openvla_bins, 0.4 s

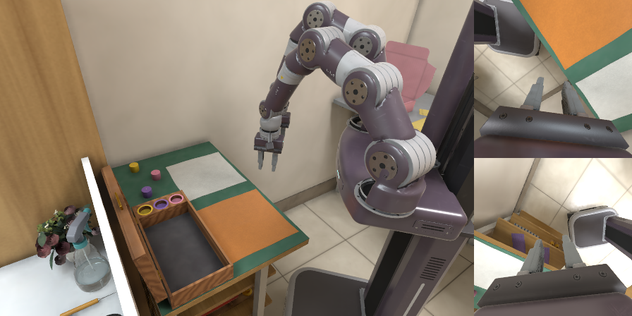R 163 -75 1208, 0 84 54, 96 15 -23, 38. L 110 29 1050, 0 84 54, -96 -15 23, 37. Base. Camera 710, 1 -84 -55

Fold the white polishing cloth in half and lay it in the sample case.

128 128 128 128 128 128 102 128 128 128 128 128 128 101 162 54 179
